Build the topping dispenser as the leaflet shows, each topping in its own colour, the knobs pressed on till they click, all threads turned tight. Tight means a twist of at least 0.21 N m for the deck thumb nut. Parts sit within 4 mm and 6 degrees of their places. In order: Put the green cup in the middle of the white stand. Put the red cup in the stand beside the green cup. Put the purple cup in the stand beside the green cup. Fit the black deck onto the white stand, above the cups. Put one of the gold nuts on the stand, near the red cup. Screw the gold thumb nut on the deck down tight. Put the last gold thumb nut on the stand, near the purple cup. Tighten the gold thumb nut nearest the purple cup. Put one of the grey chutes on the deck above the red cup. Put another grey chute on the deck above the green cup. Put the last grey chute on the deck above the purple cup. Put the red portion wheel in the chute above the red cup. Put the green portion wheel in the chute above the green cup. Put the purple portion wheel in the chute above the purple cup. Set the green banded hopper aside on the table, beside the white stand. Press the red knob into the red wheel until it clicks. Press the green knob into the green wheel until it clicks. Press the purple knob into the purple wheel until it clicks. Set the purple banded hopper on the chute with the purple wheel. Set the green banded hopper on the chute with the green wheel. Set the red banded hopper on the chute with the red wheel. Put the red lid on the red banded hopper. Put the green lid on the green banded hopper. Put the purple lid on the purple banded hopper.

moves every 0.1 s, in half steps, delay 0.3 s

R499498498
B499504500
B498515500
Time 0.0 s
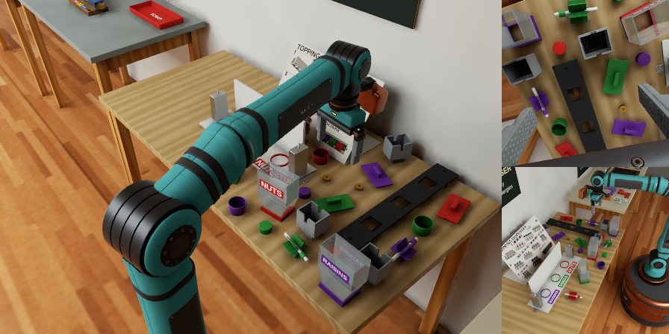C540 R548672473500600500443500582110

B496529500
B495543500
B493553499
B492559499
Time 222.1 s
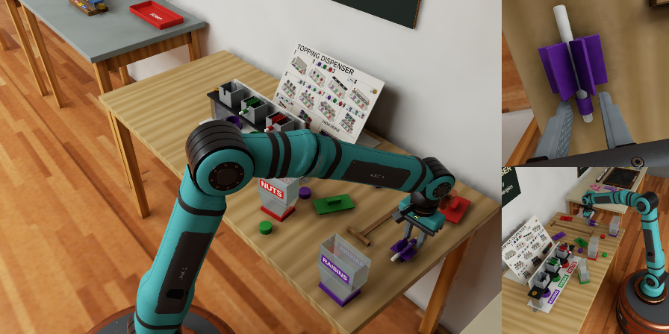C540 R604743459500600500435500576030

hold
R498498501500500500470
hold
hold
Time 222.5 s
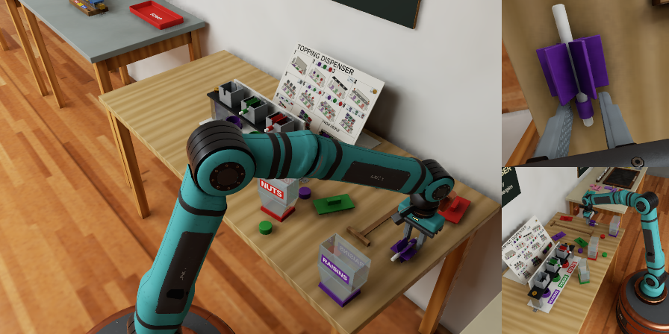C540 R604744459500600500435500576030

hold
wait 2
R498480501
R496462502
R492432507500496500500
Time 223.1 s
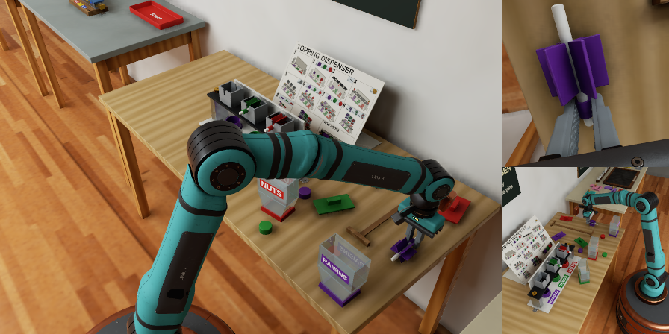C540 R604745459500600500435500576015

R483412514500490500500
R465400533500478500500
R448402551500470500500
R436416567500460500500
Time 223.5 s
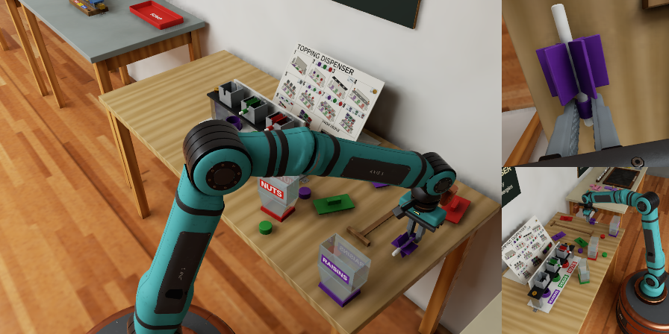C540 R604737459500600500435500576015

R430432572500456500500
R430448572501454502500
R429456571501454502500
R429464571501454502500
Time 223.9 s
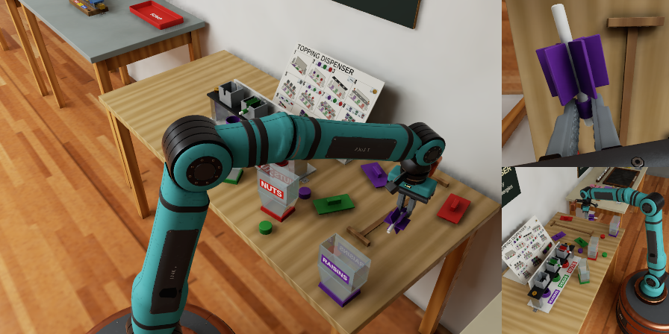C540 R595721469500600500421500561015

R428466572500454500500
R429468573500454500500
R429468573500454500500
R429468573501454502500
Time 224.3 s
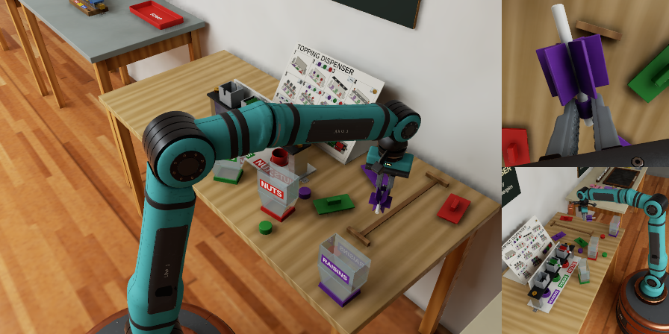C540 R583714482500600500407500536015

R430468572501452502500
R430466572503452501500
R430466572503454501500
R429464571501454502500
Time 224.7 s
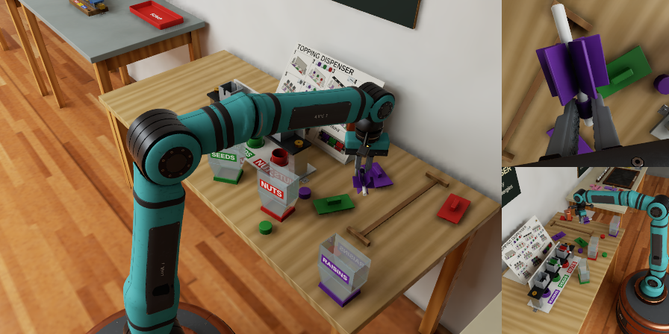C540 R570709495500600499400500507015

R429464571500454500500
R431462570500454500500
R431462570500454500500
R431460570501454502500
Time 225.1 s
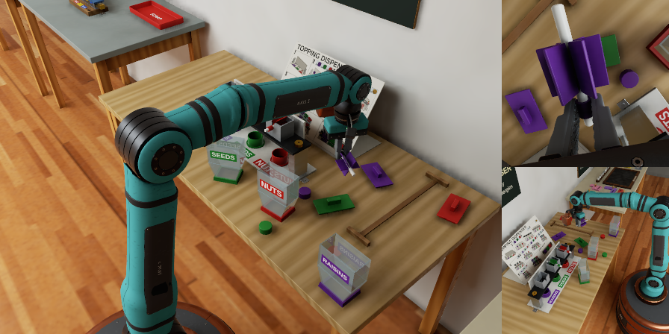C540 R558703508500600500403500477015

R432460572501452502500
R431460570501454502500
R431462570500454500500
R431462570500454500500
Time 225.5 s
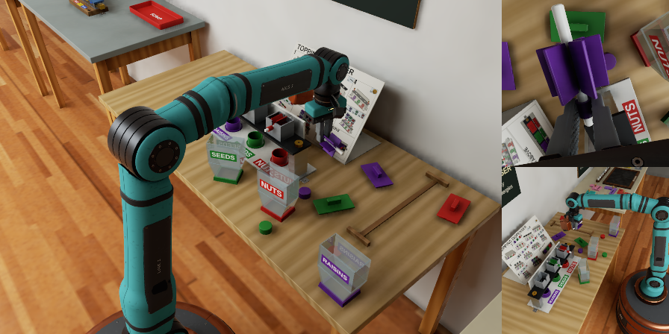C540 R545696521500600500413500450015

R431464570501452502500
R431464570501454502500
R429466571501454502500
R429468571502454499500
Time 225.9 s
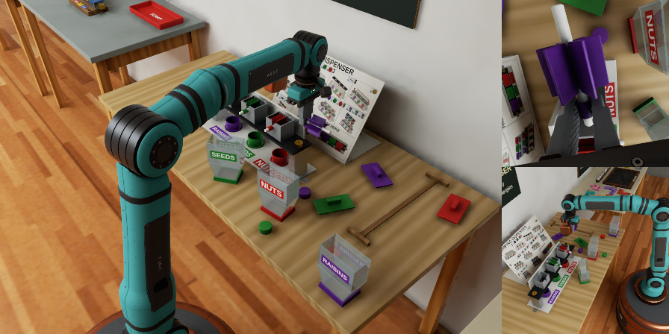C540 R533690534500600499432500427015

R430472572502452499500
R430474572500454500500
R429476571501454502500
R428478572501454502500
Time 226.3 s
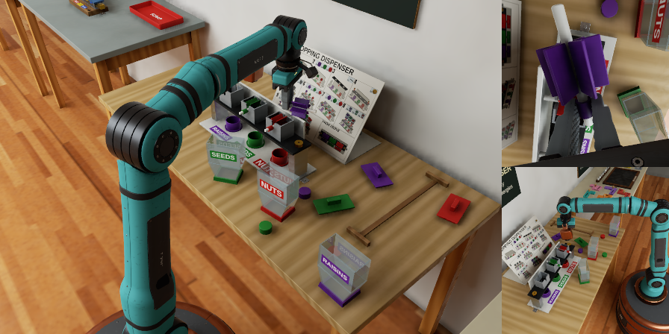C540 R521684547500600500456500410015

R428482572501452502500
R429486573500452500500
R429490573500454500500
R428490572500454500500
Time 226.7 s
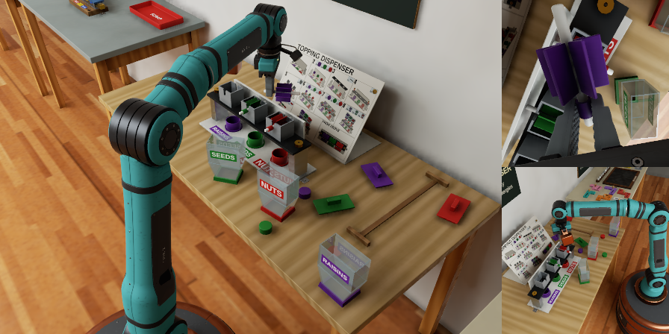C540 R508680560500600500484500401015

R426494573501454502500
R426496573501454502500
R427500574501454502500
R428506576502454499500
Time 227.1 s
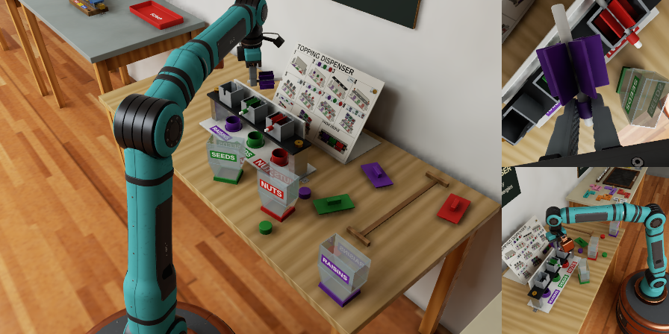C540 R496679573500600500509500400015

R424512578502454499500
R421524580502456499500
R422536577500462500500
R437550564501472502500
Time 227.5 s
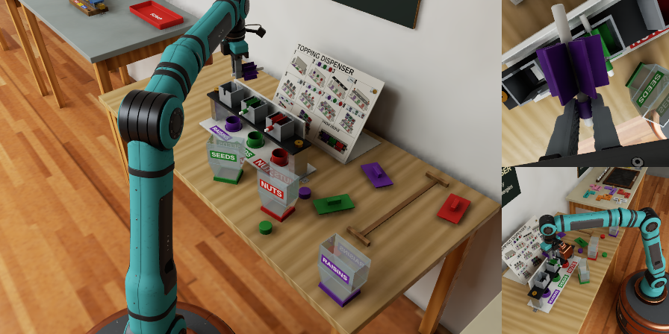C540 R482680588500600500541500409015

R456558545501482502500
R476554522
R489542506
R497524499
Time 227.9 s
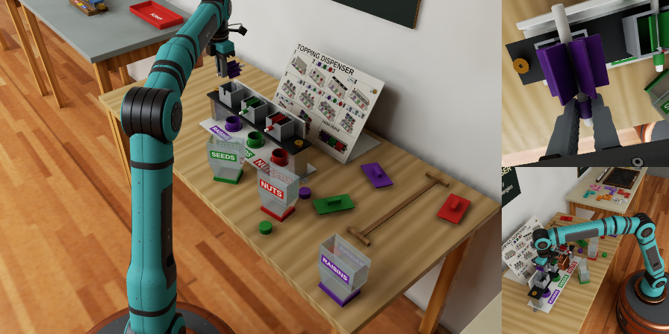C540 R469687602500600500560500420015

hold
hold
hold
hold
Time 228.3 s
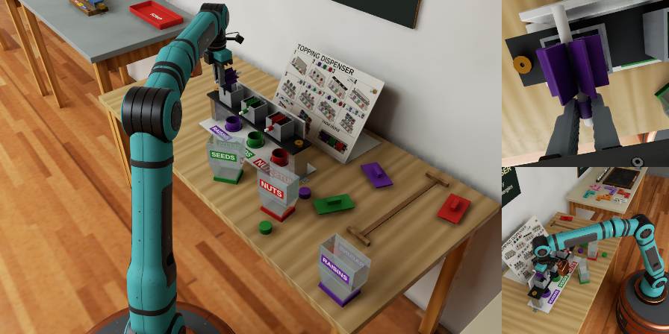C540 R467695604500600500562500422015

hold
R500496496
R501496493
hold
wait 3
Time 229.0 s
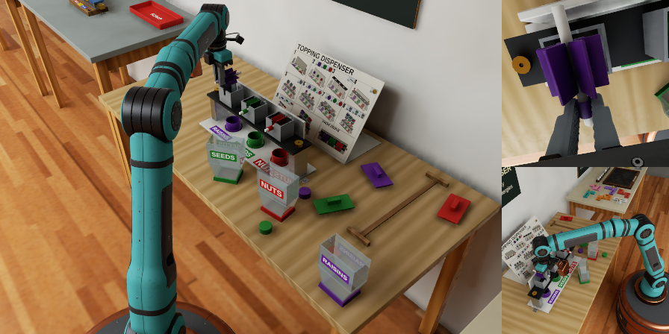C540 R467695603500600500562500421015

R502498499
R503502501499500498500
R503506501
R500508500
R499508498
R500508496
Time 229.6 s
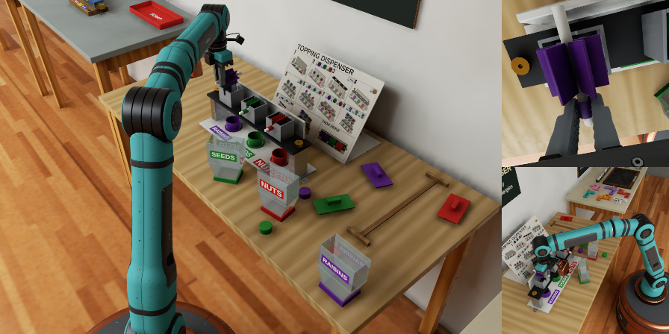C540 R467695604500600500562500421015

R501510497
R501508497
R499508498
R498508496
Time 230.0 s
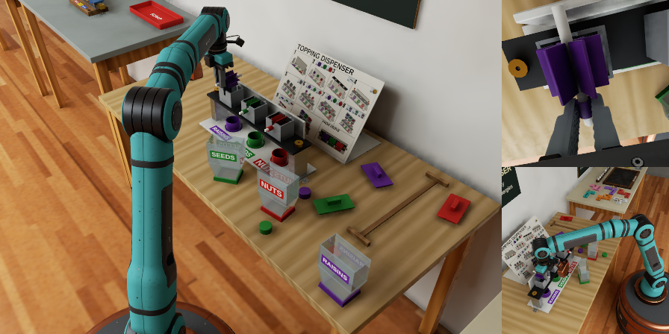C540 R467698604500600500562499421015

R498510496
R501510497
R501510497
R501508497
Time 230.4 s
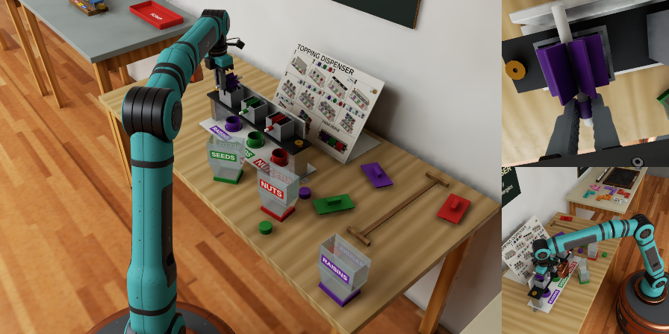C540 R467700604501600500562499421015

R499508498
R499508498
R499510498
R498510496
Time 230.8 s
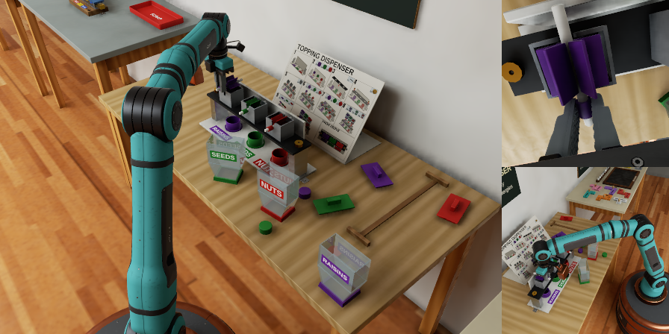C540 R467702604500600500562499421015

R500510496
R500508496
R501508497
R499508498
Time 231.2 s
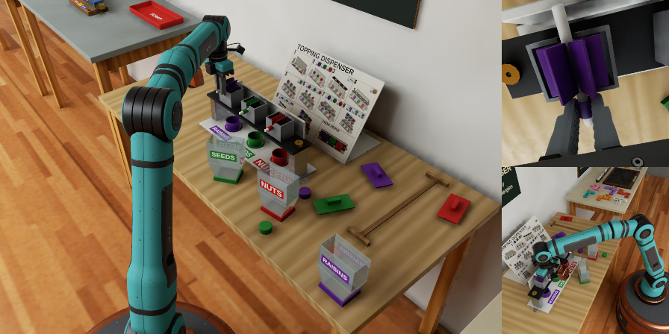C540 R467705604500600500562499421015

R499510498
R499510498
R501508497
R501508497
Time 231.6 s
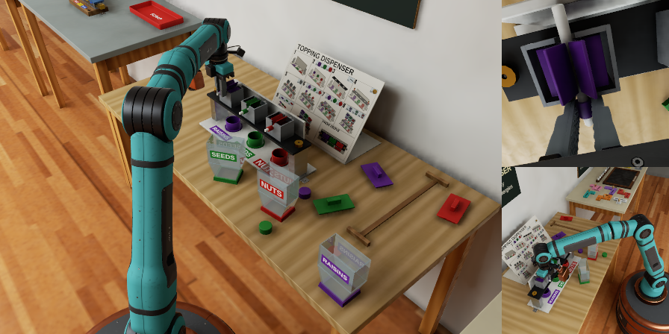C540 R467707604500600500562499421015

R501508497
R499510498
R499508498
hold
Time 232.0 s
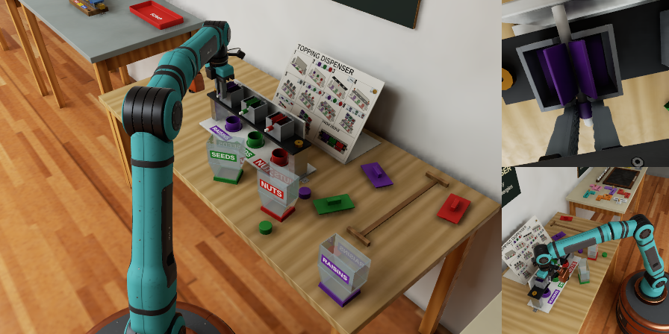C540 R467709604501600500562499421015

R499496498
hold
hold
hold
hold
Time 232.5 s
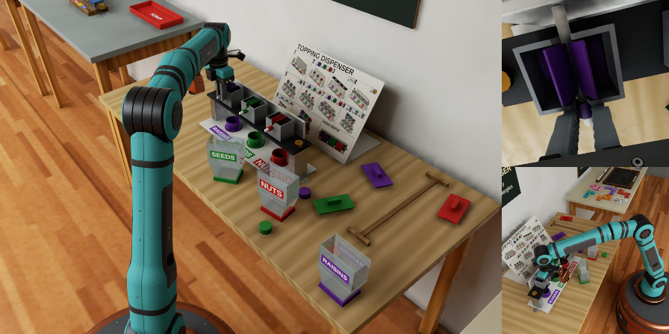C540 R467710604501600500562499421015

hold
R501496497500500500511
hold
hold
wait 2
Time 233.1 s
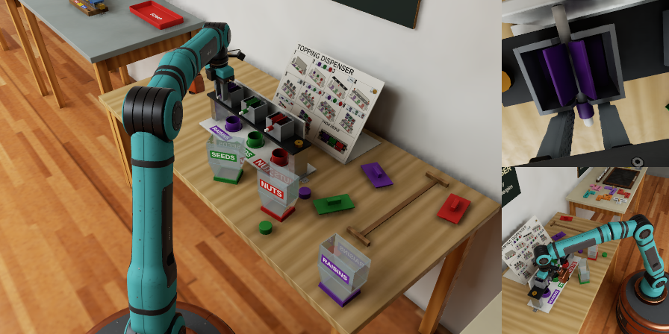C540 R467710604500600499562499421026

hold
R498482496
R500464496
R500438496
R502418495500502500500
R500402484500510500500
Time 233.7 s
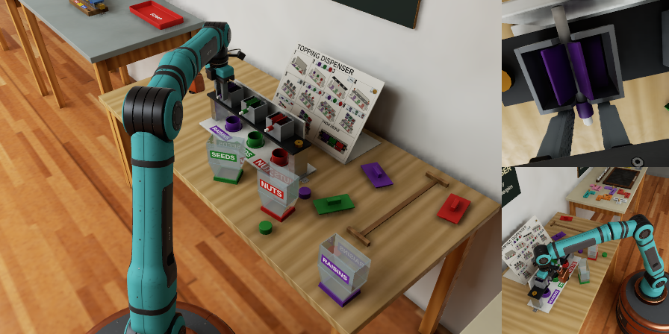C540 R467709604500600499562499421026

R502398467500520500540
R504406441500532500540
R506420419500540500540
R507442400502544499525
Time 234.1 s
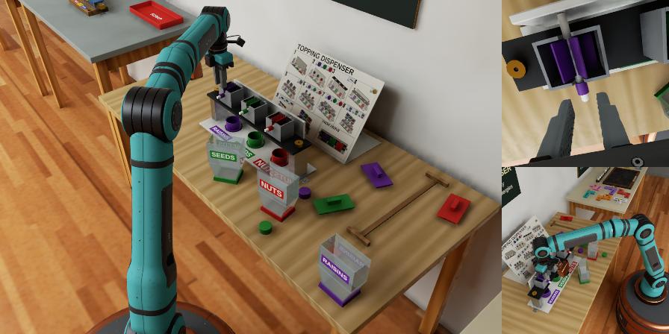C540 R468695602500600499559499419026

R508460390502544499500
R510482385500544500500
R510500385500544500500
R511518387500546500500
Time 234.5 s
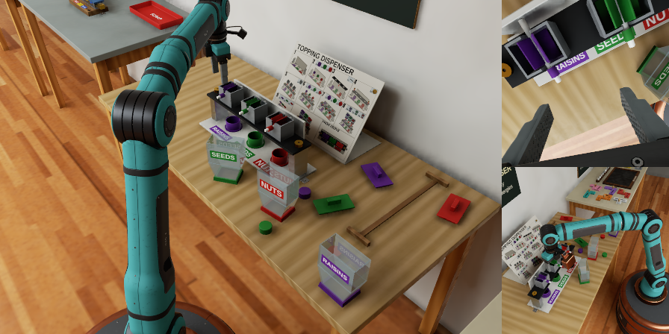C540 R469682588500600500538500407074

R509530388500546500500
R508540390500544500500
R508546395500544500500
R507552400500542500500
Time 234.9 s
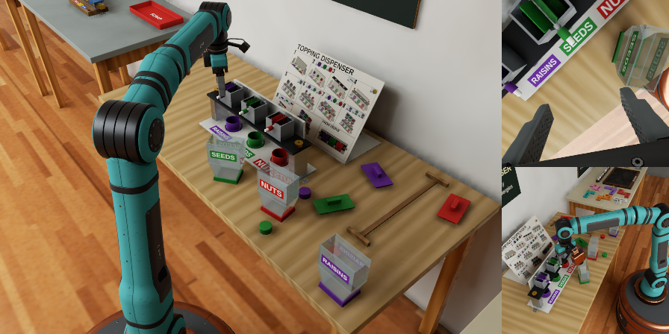C540 R471682568500600500510500401074

R506558408500540500500
R507562425500532500500
R505560447500522500500
R502552470500512500500
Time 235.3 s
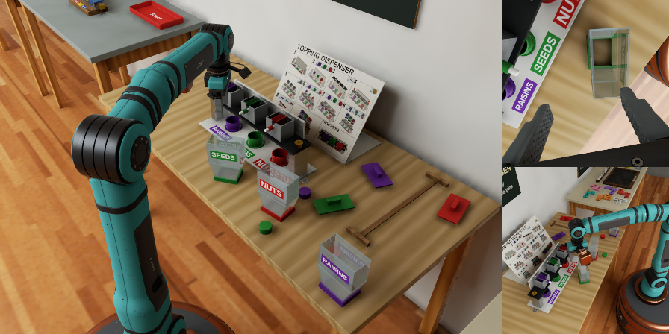C540 R472692550500600500483500401074

R499540487
R499522494
hold
hold
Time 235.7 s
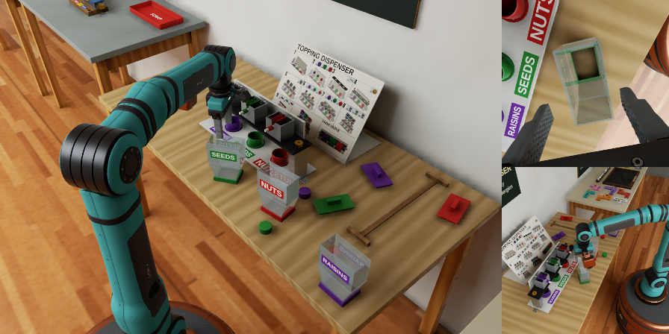C540 R473702541500600500470500405074

hold
R501506497
R502518499
R502538499
R500550500
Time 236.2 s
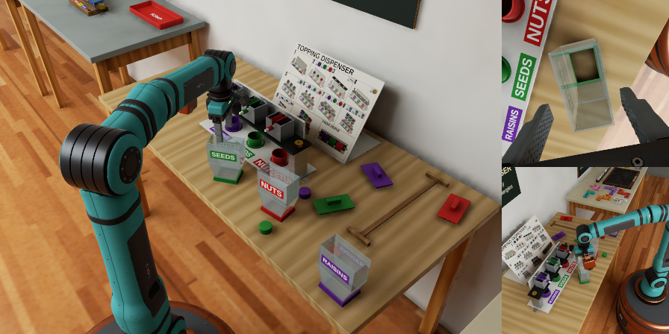C540 R473704541500600500470500405074

R499556498
R499550498
R499536498
R501520497
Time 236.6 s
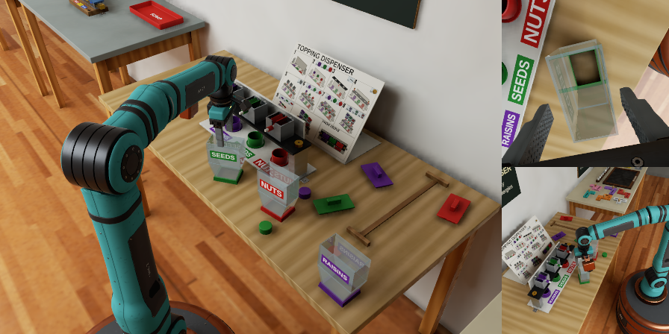C540 R473710541500600500470500405074

R501508497
hold
hold
R498496496500500500460
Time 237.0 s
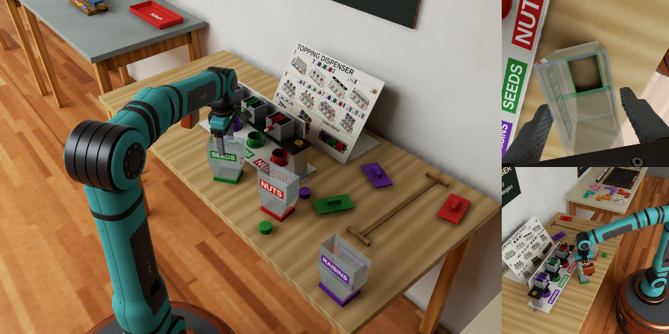C540 R473718541500600500470500405074

R498496496500500500460
R499496498500500500460
R499496498500500500490
R499496498500500500490
